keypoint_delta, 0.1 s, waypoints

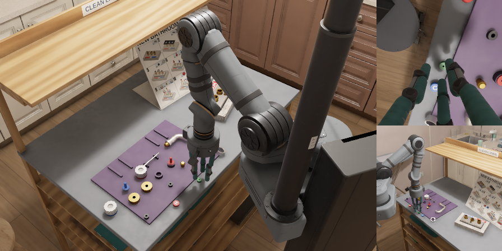R 50 1028 824, 0 100 0, -93 0 -36, 31. Base. Camera 1072, 0 70 72, 100 0 0

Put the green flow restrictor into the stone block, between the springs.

R500520499 B500500500
